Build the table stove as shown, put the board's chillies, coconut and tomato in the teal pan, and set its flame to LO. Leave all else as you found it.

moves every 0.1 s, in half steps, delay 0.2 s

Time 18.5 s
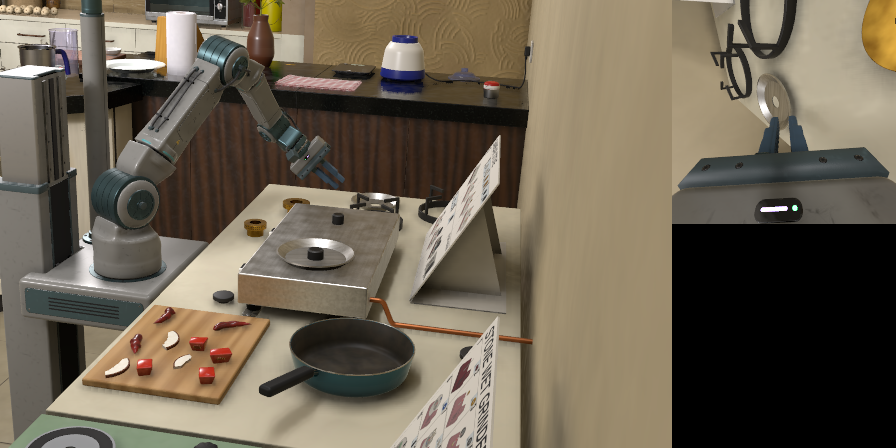C518 R513662815577563497437577502014e441574751

R522532497
R525534497
R527532498
R530530498
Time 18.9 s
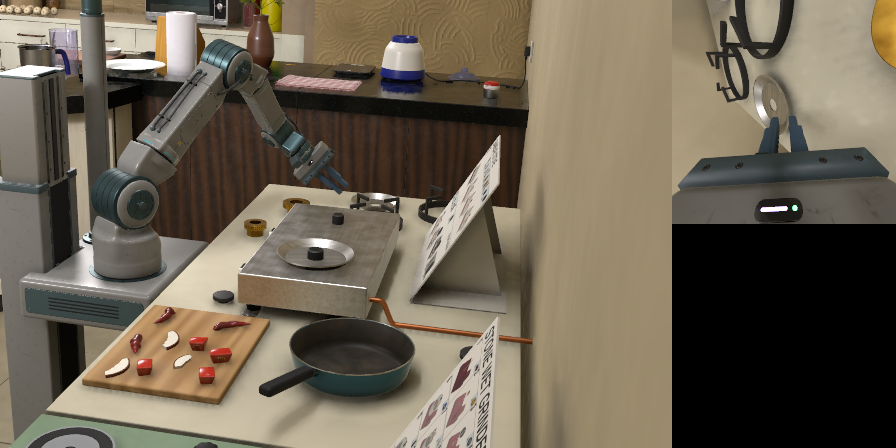C518 R517667815577563497437577502014e444577752

R530520498
R524512498
R516504500
R506502499
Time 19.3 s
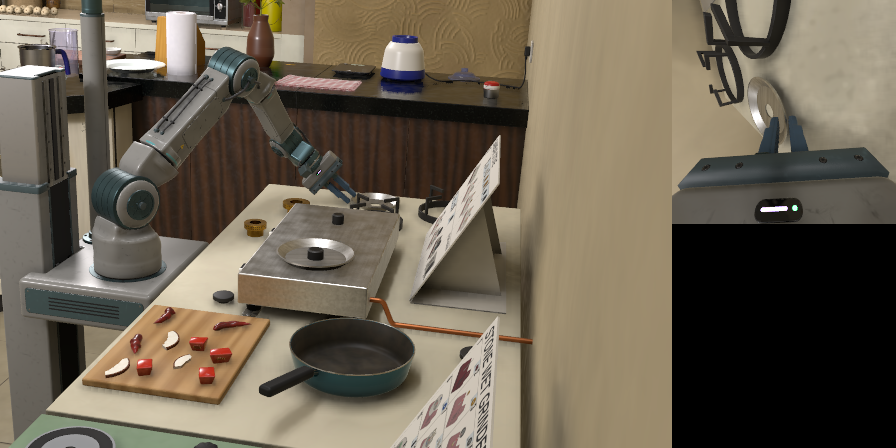C518 R522672814577563497437577502014e447580754

hold
R497498500500498500487
hold
hold
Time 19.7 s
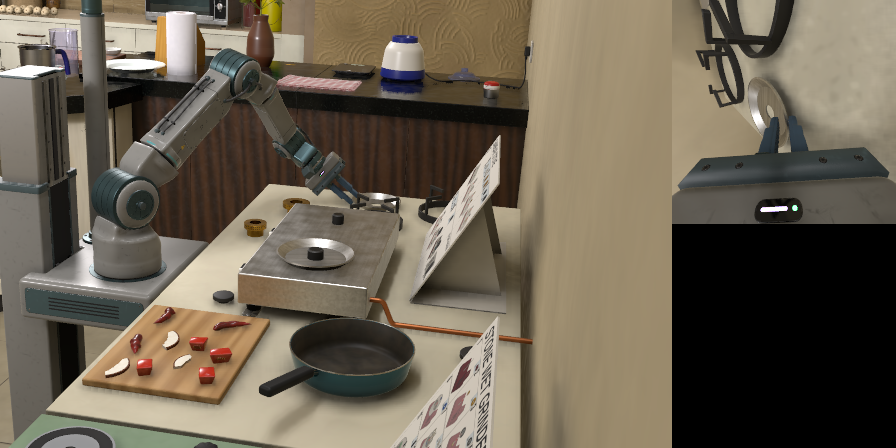C518 R523672814577563497437577502014e448581754

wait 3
R500480500500502500500
R498456499
R495420496500508500500
R490394490500516500500
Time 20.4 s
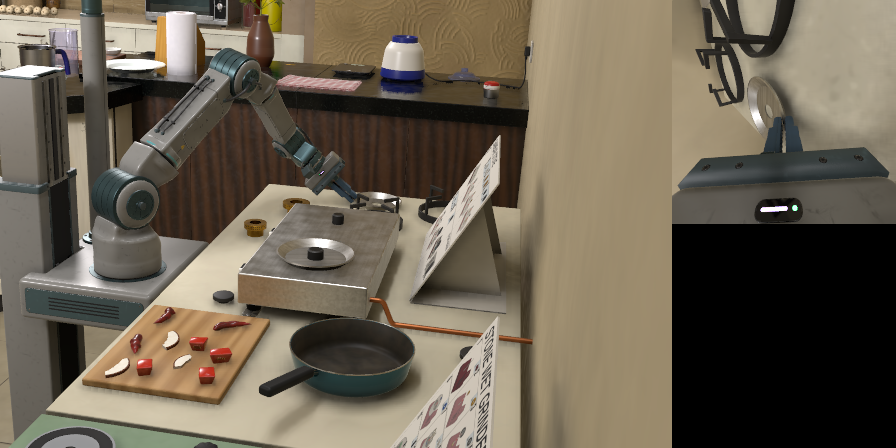C518 R523671815577564497436577502004e448581753

R480376484501522498500
R467372477501526498500
R456372468500528500500
R445380460499530502500
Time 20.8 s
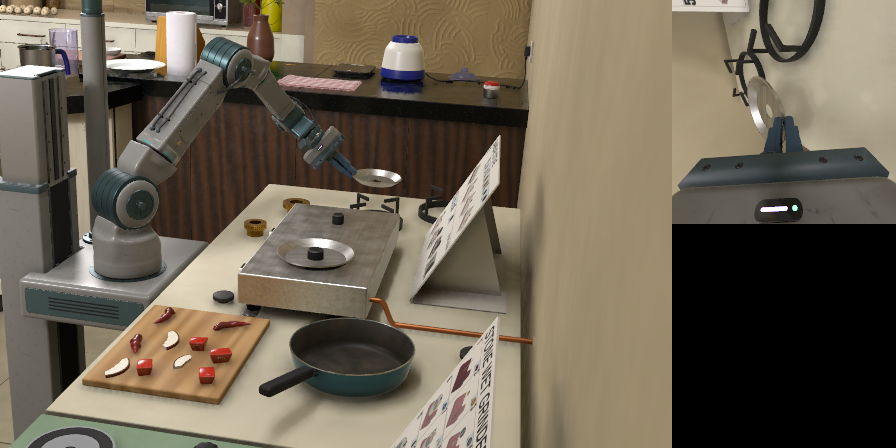C518 R520649812576563489437577510004e440571747

R436388445500532500500
R428400433498534499500
R426416417498536499500
R425434401498538499500
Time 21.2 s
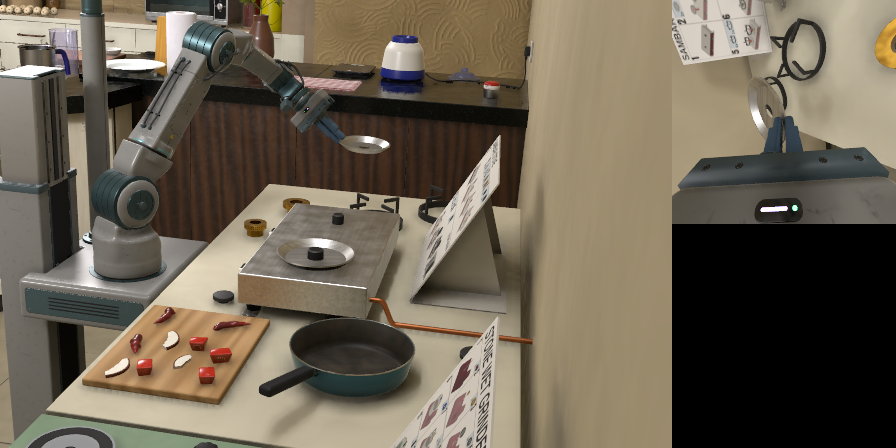C518 R511628805573564475439577521004e433564743

R433460384500538500500
R444484373499536502500
R465510363499536502500
R483528360499536502500
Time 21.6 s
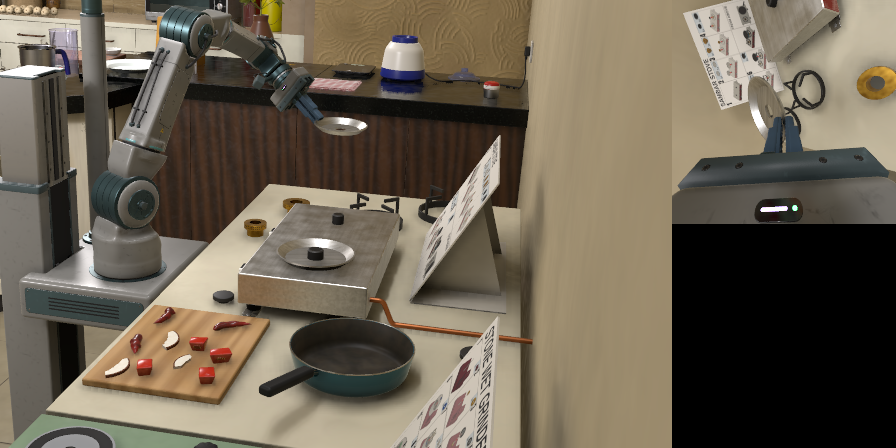C518 R496614786565564458447577535004e423555733

R502544364500536500500
R517552368498534499500
R528554373498532499500
R536552379500528500500
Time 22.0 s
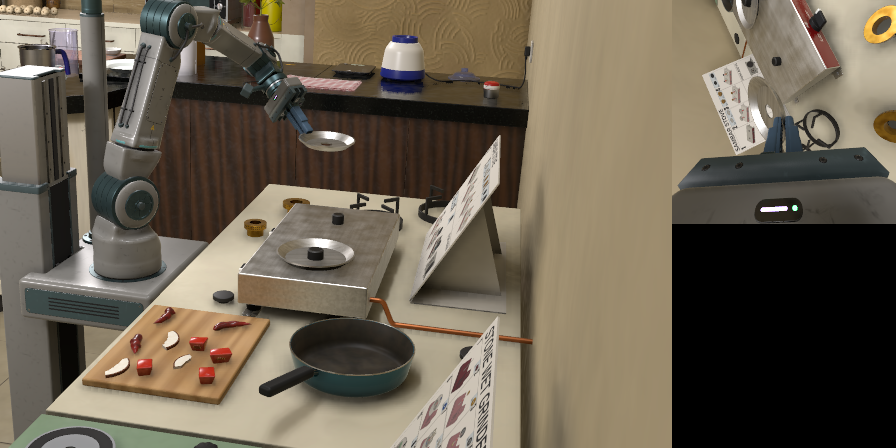C518 R491618759553564444456577547004e416550722

R539548391500522500500
R538540406500518500500
R529526434500512500500
R520514458500508500500
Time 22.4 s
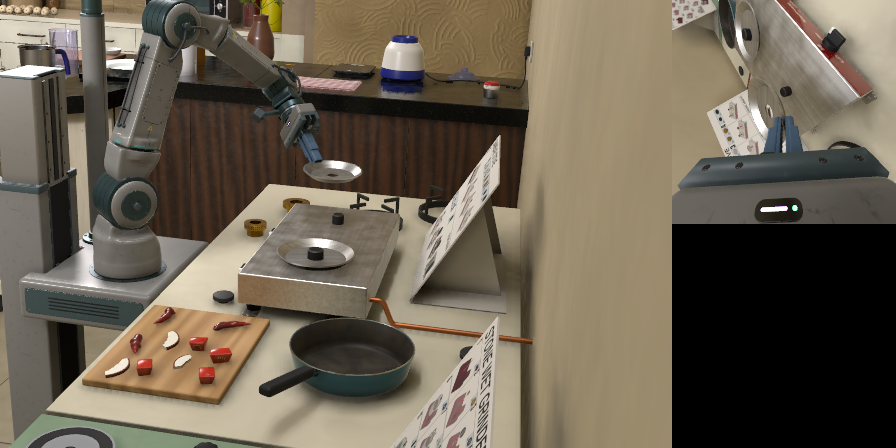C518 R498629734541564435467577554004e419550718

R509506482
hold
hold
hold
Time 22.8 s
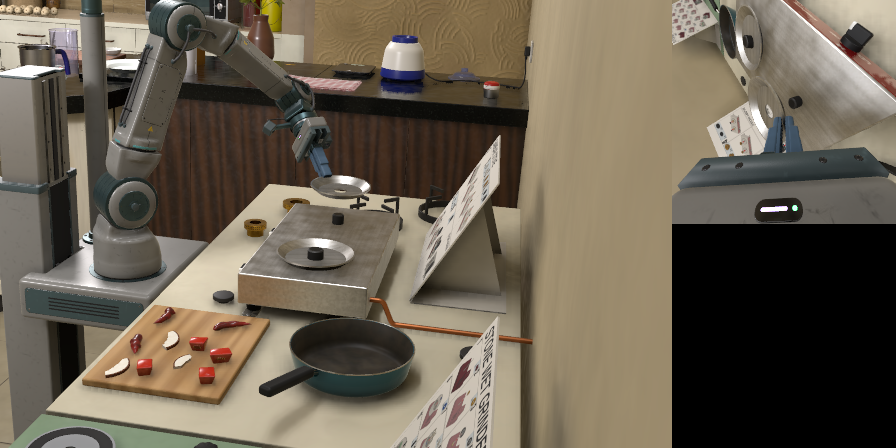C518 R503633724536564432470577556004e422551717

hold
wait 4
R498514503498500499500
R495532506496500499500
R495548506494500498500
